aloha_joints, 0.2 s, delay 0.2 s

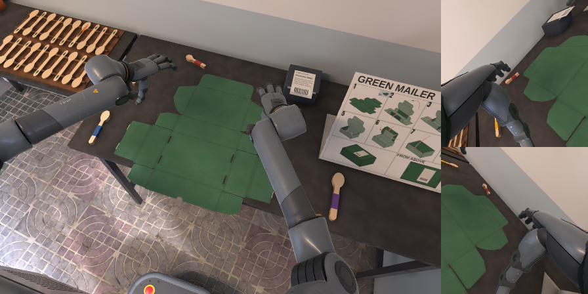R joints 38 35 -42 79 34 -43 21, 740 -153 906, 16 6 -98, 92 36 17, 96, tips 17 -37 106, 32 130 106, 6 131 107, -21 131 104. L joints 38 44 -44 79 42 -37 20, 742 220 905, 17 -6 -98, -92 33 -18, 96, tips 17 36 107, 32 -129 107, 6 -131 108, -21 -131 104. Torso joints 730. Base. Camera 210 -183 1659, 45 15 -88, 32 -95 0
[0.656, 0.767, -0.770, 1.385, 0.737, -0.646, 0.345, 1.00, 0.017, 0.036, 0.107, 0.032, -0.129, 0.107, 0.006, -0.131, 0.108, -0.021, -0.131, 0.104, 0.658, 0.609, -0.725, 1.377, 0.599, -0.743, 0.370, 1.00, 0.017, -0.037, 0.106, 0.032, 0.130, 0.106, 0.006, 0.131, 0.107, -0.021, 0.131, 0.104, 0.730, 0.000, 0.000, 0.000]

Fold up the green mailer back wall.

[0.645, 0.744, -0.777, 1.352, 0.722, -0.618, 0.338, 1.00, 0.017, 0.033, 0.109, 0.031, -0.125, 0.111, 0.006, -0.126, 0.112, -0.020, -0.126, 0.108, 0.642, 0.597, -0.730, 1.355, 0.586, -0.715, 0.366, 1.00, 0.017, -0.033, 0.109, 0.031, 0.125, 0.110, 0.006, 0.127, 0.111, -0.021, 0.127, 0.108, 0.730, 0.000, 0.000, 0.001]
